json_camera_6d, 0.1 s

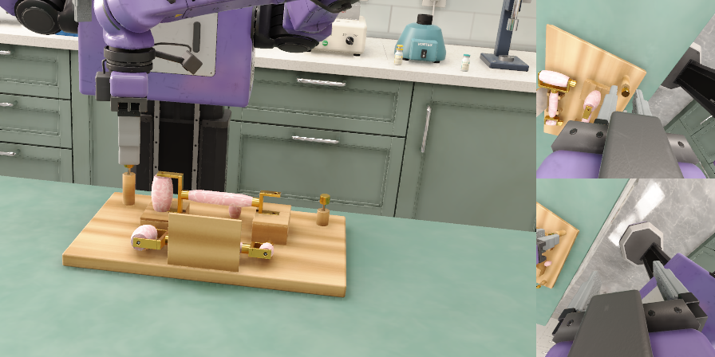R -281 -265 1168, -7 93 35, -67 -30 68, 94. L -202 -39 1025, -7 93 35, -16 -36 92, 30. Camera 437, 7 -93 -35
{"right": {"position": [-0.281, -0.265, 1.168], "rotation": [-0.742, 0.185, -0.645, -0.667, -0.305, 0.680], "gripper": 0.094}, "left": {"position": [-0.202, -0.039, 1.025], "rotation": [-0.985, -0.010, -0.174, -0.159, -0.360, 0.919], "gripper": 0.030}}

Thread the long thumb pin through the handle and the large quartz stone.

{"right": {"position": [-0.281, -0.265, 1.168], "rotation": [-0.742, 0.185, -0.645, -0.667, -0.305, 0.680], "gripper": 0.094}, "left": {"position": [-0.203, -0.031, 1.029], "rotation": [-0.985, -0.010, -0.175, -0.160, -0.360, 0.919], "gripper": 0.030}}
